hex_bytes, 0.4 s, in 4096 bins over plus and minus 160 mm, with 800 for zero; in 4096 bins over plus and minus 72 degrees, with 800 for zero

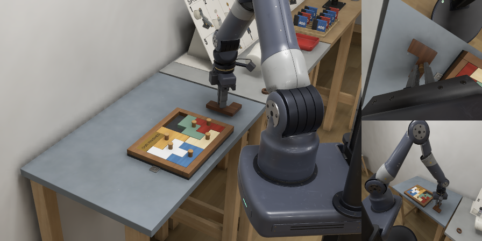R 147 846 1407, 0 100 0, 23 0 -97, 14. Base. Camera 887, 1 55 84, 100 -1 0

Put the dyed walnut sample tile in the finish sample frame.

60C88A5CC802802A3CFFF800800800
